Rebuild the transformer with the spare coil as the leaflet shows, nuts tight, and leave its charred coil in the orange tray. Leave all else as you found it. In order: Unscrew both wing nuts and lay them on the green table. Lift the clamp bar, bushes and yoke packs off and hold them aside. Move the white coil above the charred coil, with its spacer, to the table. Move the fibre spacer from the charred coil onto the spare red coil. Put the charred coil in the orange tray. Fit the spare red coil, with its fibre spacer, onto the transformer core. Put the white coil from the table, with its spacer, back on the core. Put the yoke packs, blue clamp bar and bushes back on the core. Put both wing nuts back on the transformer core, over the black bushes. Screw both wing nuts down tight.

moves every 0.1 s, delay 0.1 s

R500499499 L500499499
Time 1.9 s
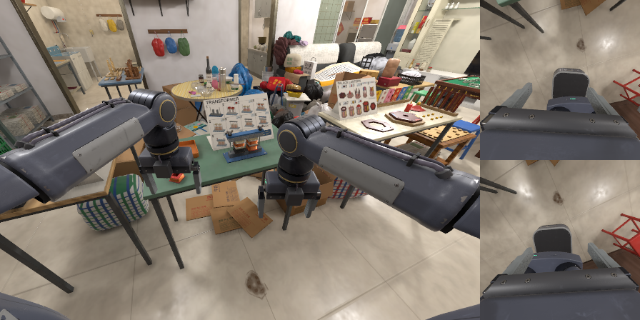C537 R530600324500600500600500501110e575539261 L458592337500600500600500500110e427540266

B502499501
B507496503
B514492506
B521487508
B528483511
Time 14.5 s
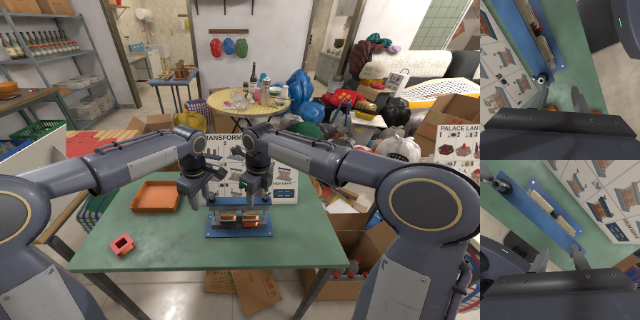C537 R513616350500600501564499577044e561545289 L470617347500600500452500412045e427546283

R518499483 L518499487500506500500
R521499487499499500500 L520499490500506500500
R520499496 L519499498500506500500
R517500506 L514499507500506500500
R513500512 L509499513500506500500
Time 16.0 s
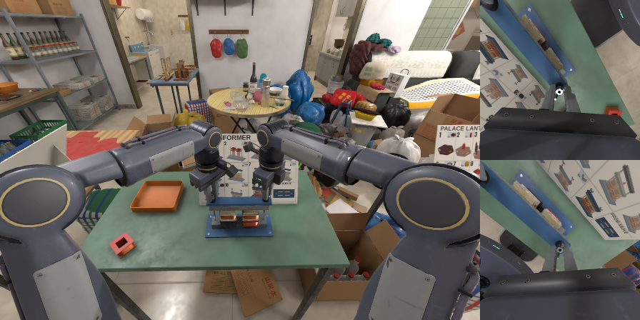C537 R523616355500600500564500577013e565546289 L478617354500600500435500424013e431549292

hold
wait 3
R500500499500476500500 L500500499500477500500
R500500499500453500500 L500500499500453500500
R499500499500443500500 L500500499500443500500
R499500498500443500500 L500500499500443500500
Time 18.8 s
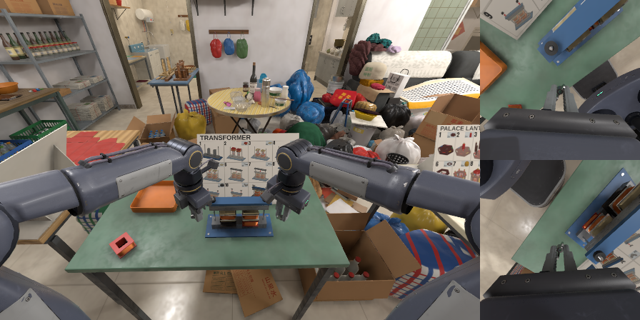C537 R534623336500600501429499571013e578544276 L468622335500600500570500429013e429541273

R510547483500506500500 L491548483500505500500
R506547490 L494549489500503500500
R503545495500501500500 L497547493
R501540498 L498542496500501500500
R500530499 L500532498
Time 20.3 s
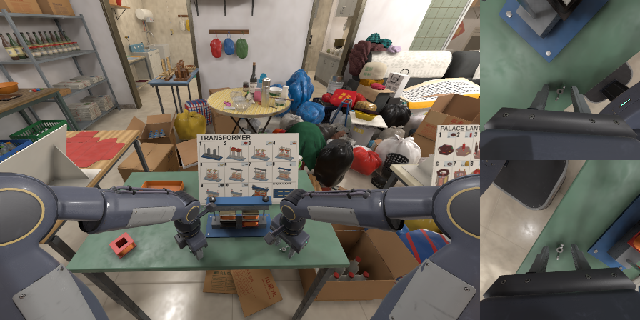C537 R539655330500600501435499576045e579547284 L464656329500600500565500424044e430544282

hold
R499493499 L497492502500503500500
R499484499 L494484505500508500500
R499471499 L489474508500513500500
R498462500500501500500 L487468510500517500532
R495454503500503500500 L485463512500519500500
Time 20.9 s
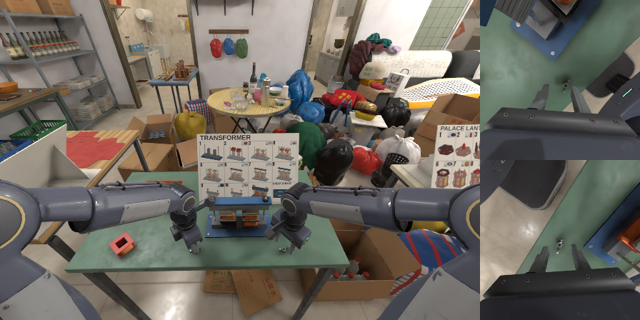C537 R538647330500600501435499576045e579546280 L461648331500600500555500416044e427543278

R491451505499505500500 L485462513500520500500
R485450509499507500500 L484462513500520500500
R480452512500510500506 L484462512500520500500
R475456515500513500500 L484462512500520500500
R471460517500515499500 L485464512500519500500
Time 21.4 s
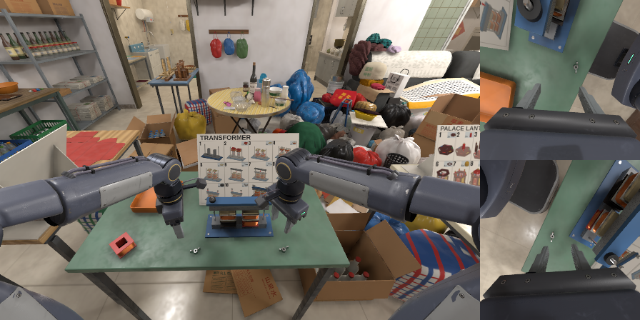C537 R531623335499600501445499584045e578543274 L453629338501600500522500402076e424542271

R467465520499517500500 L488471510500516501500
R464471522500519500500 L492480507500511501500
R464478522500519500500 L496489503500505500500
R464485522500519500500 L499496500500502500500
R467496520500517500500
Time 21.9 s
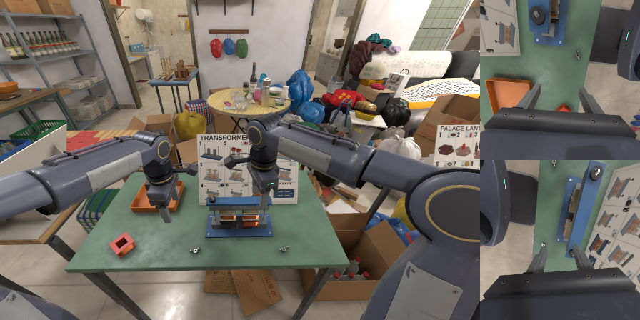C537 R514607345500600500474500596051e568545286 L448618342500600500502500400076e423542270

R470507519500516500500
R476522515500513500500
R482535511501510500500e488512520
R490543506501506500500
R496541502
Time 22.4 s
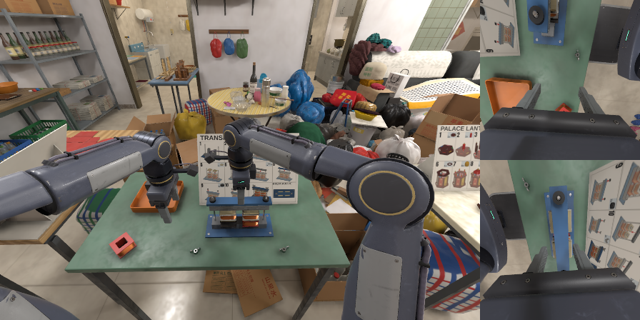C537 R501617354501600500498500600051e557551298 L448618342500600500501500400076e423542270

R499531500
R500521499500500501469
R501510499
R501504499
hold
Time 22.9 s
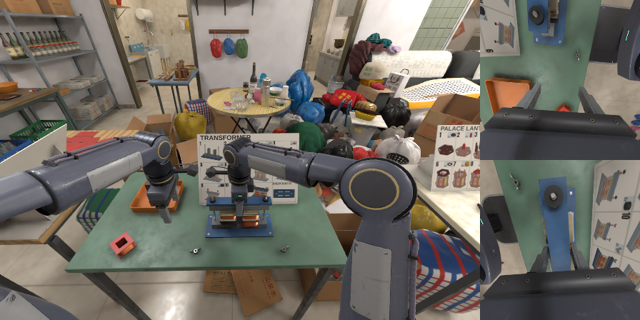C537 R500630354500600500499500600035e556553302 L448618342500600500501500400076e423542270

R500500499
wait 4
R500494499
R500487499
R500477499
R499467499501500500500
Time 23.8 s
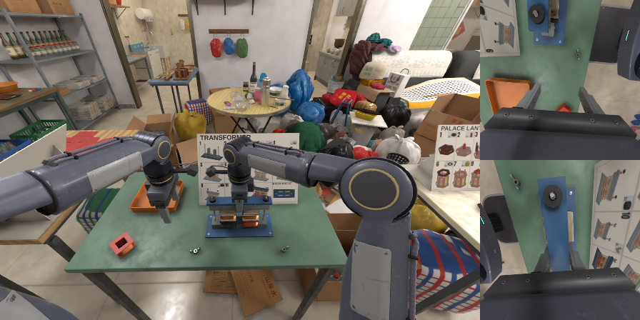C537 R501628354500600499499501600032e556553302 L448618342500600500501500400076e423542269

R500460499
R501462499 L501499499
R505466499501500500500 L506500501
R511473498 L513502503
R522480498 L523504506
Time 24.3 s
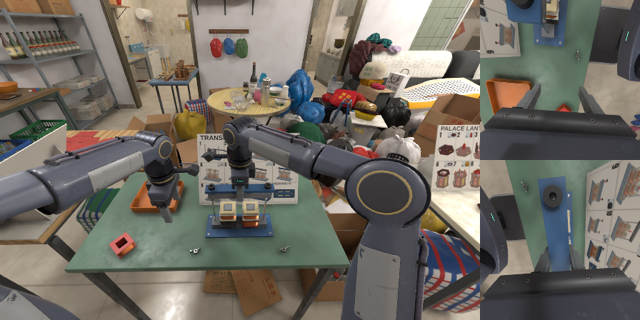C537 R502613354501600500498500600032e556551298 L450618342500600500501500400076e423542270

R533488498 L532505508
R545494497 L541507510
R551496497 L546508511
R555497496 L548508512
R553497496 L547508512
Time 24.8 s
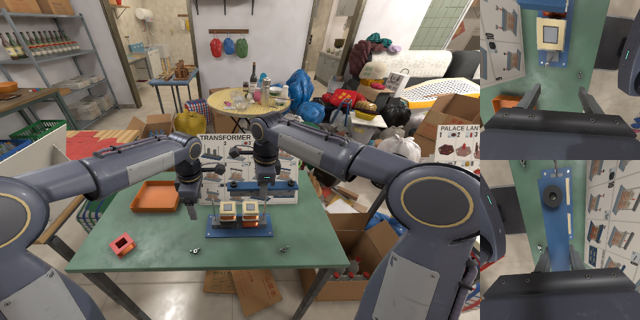C537 R522611353500600500498500600032e567547291 L469621348500600500501500400076e428544280

R546496496 L543508511
R539495497 L540507510
R527495498 L532505508
R517495498 L523504506
R508495498 L512502503
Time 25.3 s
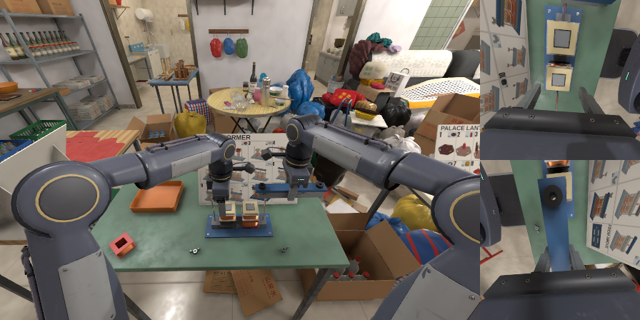C537 R542612352500600500498500600032e575545282 L488625353499600499501499400076e439548293

hold
L500499499
hold
hold
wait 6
L499505499
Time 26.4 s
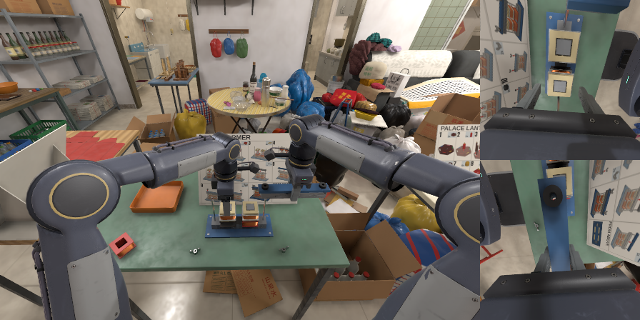C537 R543612352500600500498500600032e576545281 L491626354500600500501500400076e441549295

L499512499
L499521499500499500500
L499526499
L499524499e498507509
L499516499501500499469
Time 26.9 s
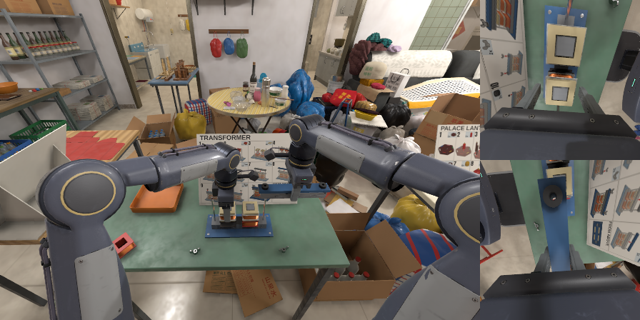C537 R543612352500600500498500600032e576545281 L490635354500600500502500400076e441551297

L499508499
L499503498
hold
hold
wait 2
L500492499
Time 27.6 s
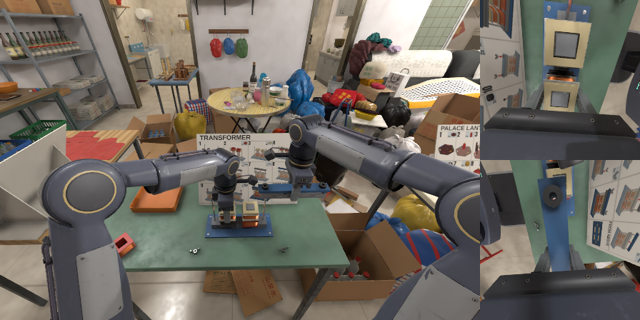C537 R543612352500600500498500600032e576545281 L490638354501600500502500400057e440552299

L500483499
L500470499500500500500
L499459499
L499453499
L499453499
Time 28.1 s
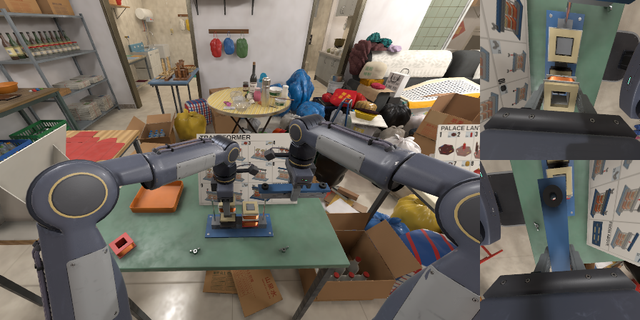C537 R543612352500600500498500600032e576545281 L490625354500600500502500400057e440550296

L495457499
L488463499
L477477498
L467491498
L455504498
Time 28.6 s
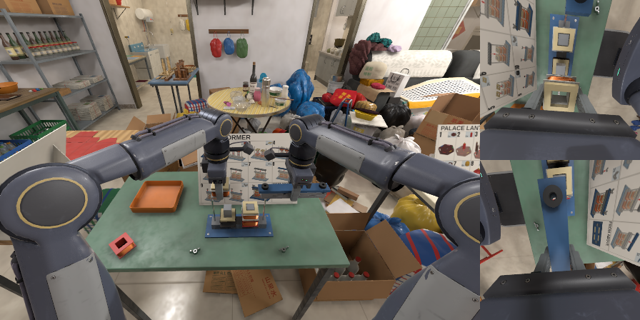C537 R543612352500600500498500600032e576545281 L484608354500600500502500400057e438547291

L450512498
L450517498
L452522497500500501500
L465530497
L476538498
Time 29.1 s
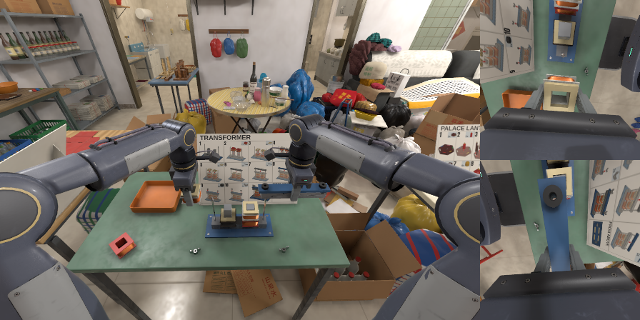C537 R543612352500600500498500600032e576545281 L460617353500600500502500400057e428546283

L488542499
L495541499
L500540499
L500539499
L500540498
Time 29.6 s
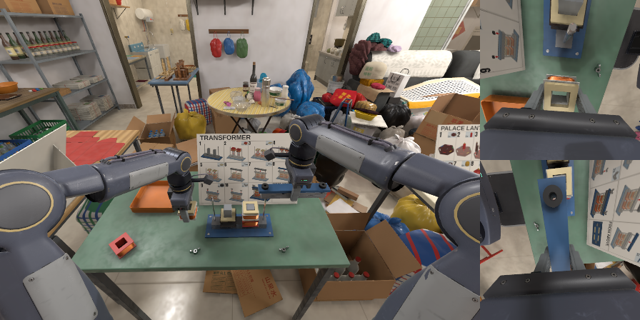C537 R543612352500600500498500600032e576545281 L455639353500600500502500400057e425548287

L500537498
L500529499
L499520499
L500511499
L500504499500501500519
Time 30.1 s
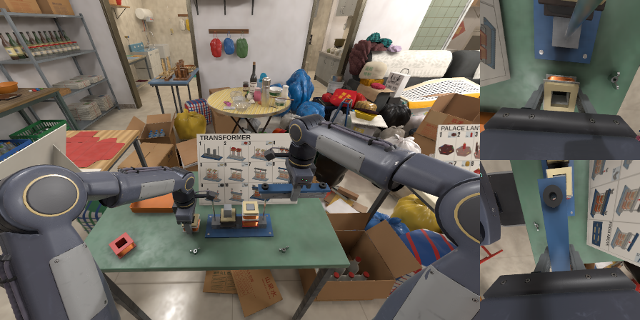C537 R543612352500600500498500600032e576545281 L455655353500600500502500400057e426553294

L500501499
L500500499
L500500499
hold
hold
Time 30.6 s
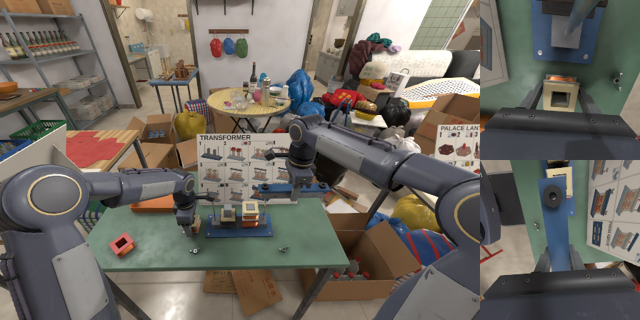C537 R543612352500600500498500600032e576545281 L455656353500600500501500400075e426553295

hold
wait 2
L500492499
L501482499
L503468499
L506457499500499500496
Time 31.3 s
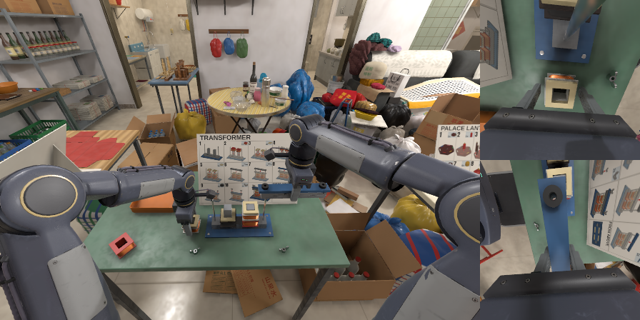C537 R543612352500600500498500600032e576545281 L456652353500600500501500400076e426552294

L515452499
L525454499
L536465500
L544478500500500500500
L551492500
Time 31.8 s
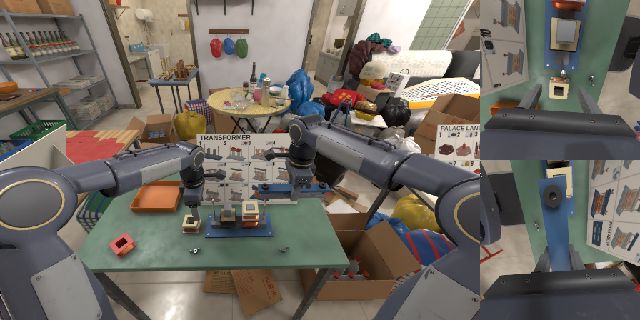C537 R543612352500600500498500600032e576545281 L468631354500600500502500400072e429548289

L552502500
L544514500
L532521500501500499500
L517522499
L506519499500500499467
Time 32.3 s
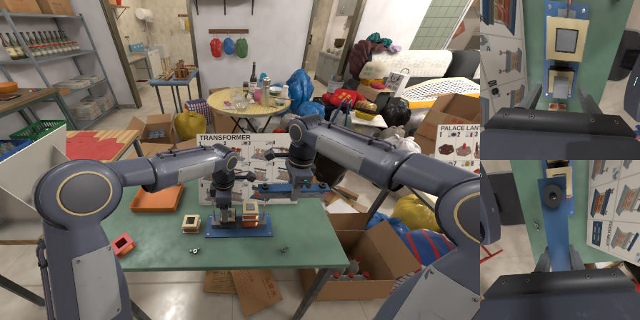C537 R543612352500600500498500600032e576545281 L490636354500600500502500400072e440551297

L500511499
L499504499
hold
hold
hold
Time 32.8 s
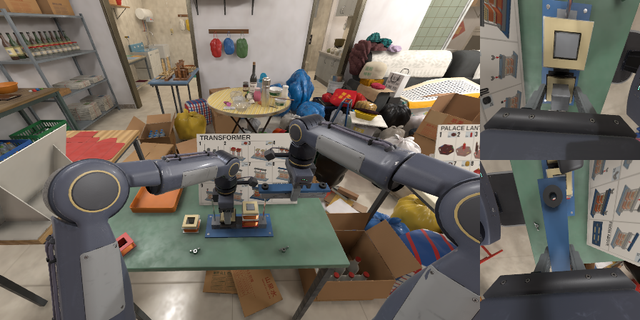C537 R543612352500600500498500600032e576545281 L490640354500600500502500400051e441552299

hold
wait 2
L500492499
L500484499
L500472499
L499462499
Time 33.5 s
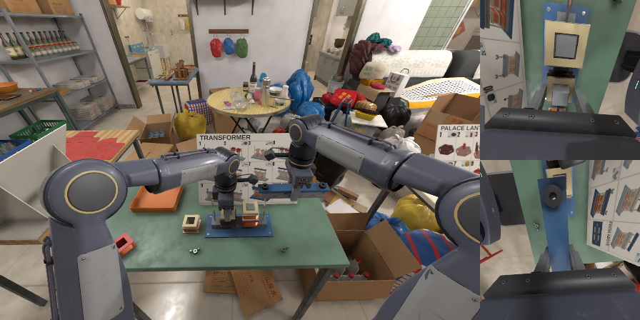C537 R543612352500600500498500600032e576545281 L490636354500600500502500400051e441552299

L499456498
L499453498
L497453498
L493456498500501501500
L485464495500503501500
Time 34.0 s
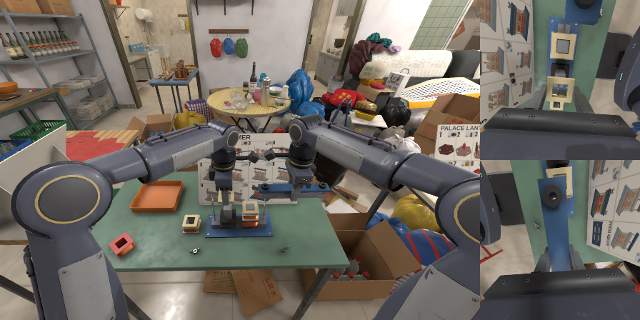C537 R543612352500600500498500600032e576545281 L490613354501600500502500400051e440548293

L476476493500505500500
L464493490500508500500
L457506489500510500500
L452516488500510500500
L451520487500510500500
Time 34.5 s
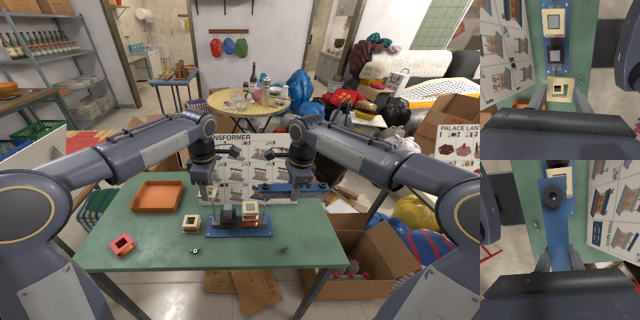C537 R543612352500600500498500600032e576545281 L474608350500600500489500401051e433545285

L452522487500510500500
L452522487500510500500
L451522487500510501500
L451521487500511501500
L452522488500511500500
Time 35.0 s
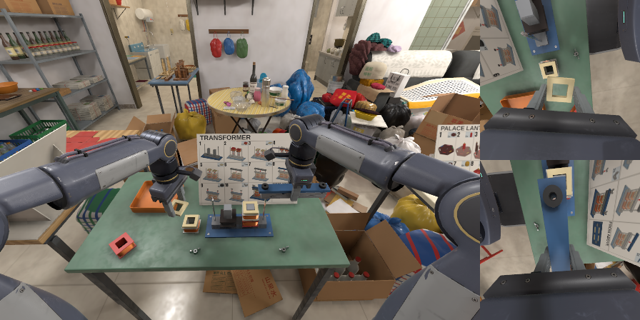C537 R543612352500600500498500600032e576545281 L449620344500600500471500404051e423543273

L452522488500510500500
L452521488500510500500
R500494499 L452521487501510501500
L451522487501510501500
L453521487500511500500
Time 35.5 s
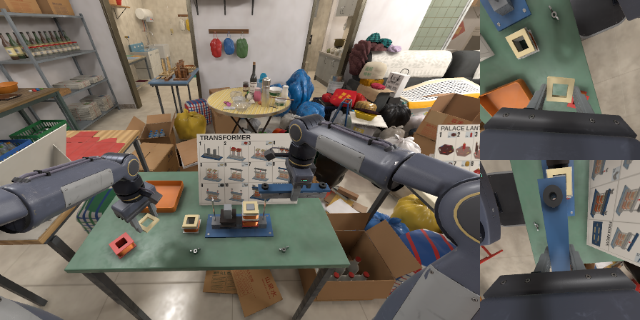C537 R543612352500600500498500600032e576545281 L424631338500600500454500411051e418543266

L455520488500510500500
L458519489500509500500
L466516491500507501500
L476511493500505501500
L487505496
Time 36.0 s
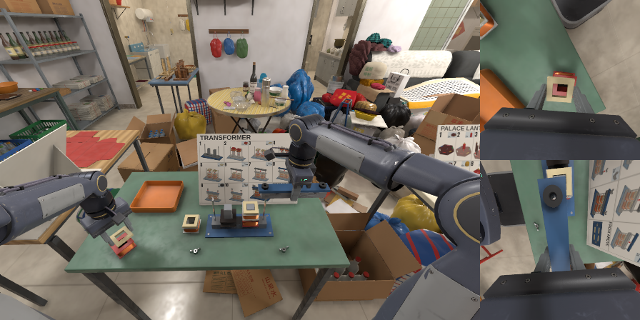C537 R543612352500600500498500600032e577545281 L403641333500600500441500420051e415544265

L495501498500501500500
hold
hold
L500499499501500500500
hold
hold
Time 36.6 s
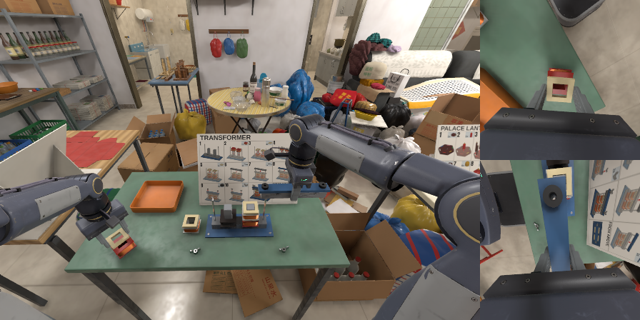C537 R543612352500600500498500600032e576545281 L401642333500600500439500421051e414545266

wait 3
L501499499
hold
L501499499
hold
hold
L501504499
L501510499
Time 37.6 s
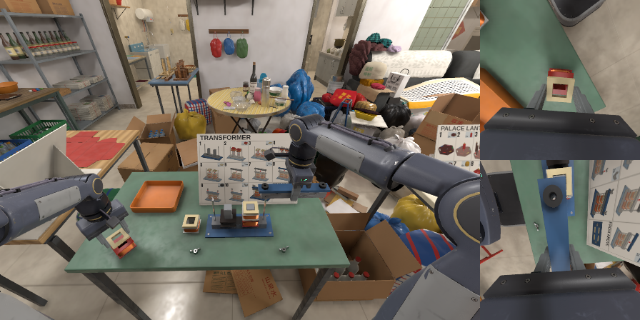C537 R543612352500600500498500600032e576545281 L401642333500600500439500421051e414545265

L501513499
L500512499500501500500
L500508499
L500504499500500500521
L500502499
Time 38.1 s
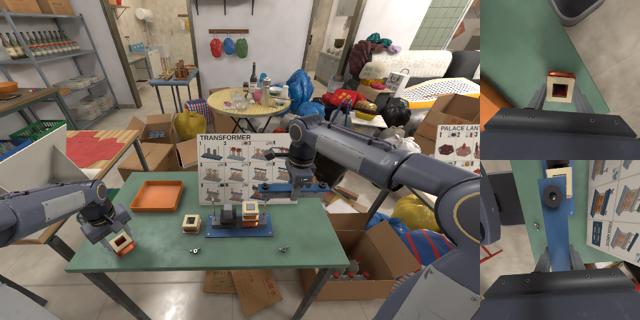C537 R543612352500600500498500600032e576545281 L401648333500600500438500421051e413546268

hold
hold
hold
hold
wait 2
L501492499
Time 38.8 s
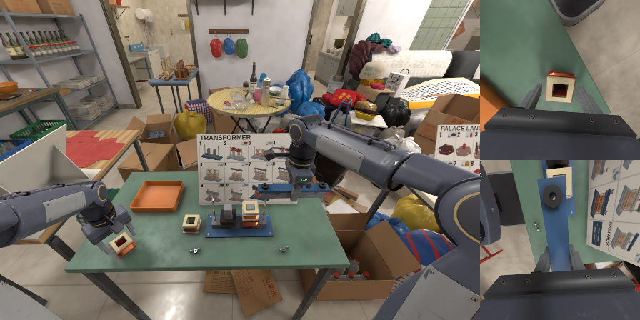C537 R543612352500600500498500600032e576545281 L401649333500600500439500421072e413546268

L504484500
L512476502500498500500
L522473504500495500500
L535476507500492500500
L546483510500490500500
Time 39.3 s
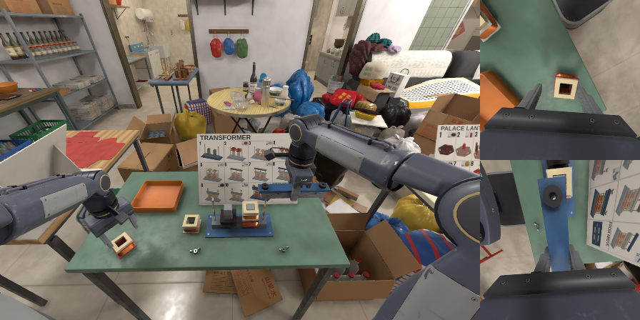C537 R543612352500600500498500600032e576545281 L408639334500600500443500418072e415544265

L551489511500489500500
L552491512500489500504
L553491511500488500500
L554491512500488499500
L553491512500488499500
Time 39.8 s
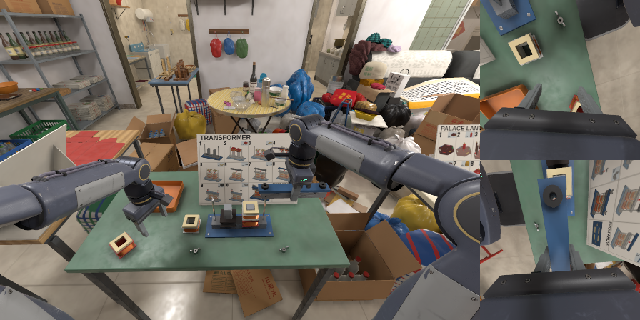C537 R543612352500600500498500600032e576545281 L434634341499600500460500408072e419544269

L553492511500489500500
L554491511500489500500
L553491511501488500500
L553491512501488499500
L552492512500489499500
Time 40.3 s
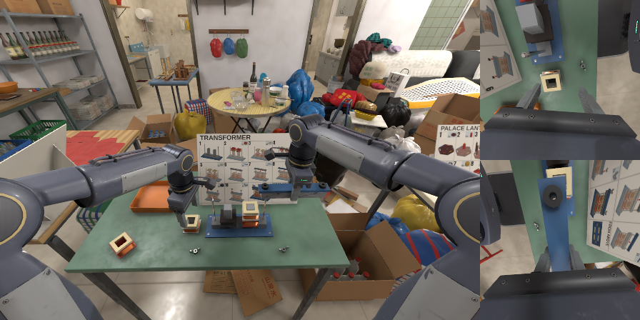C537 R543612352500600500498500600032e576545281 L462629347499600500480500402076e425545280

L551495511500489499500
L550501511500489500500
L541513509500491500500
L532524507501493500500
L520535504501495499500
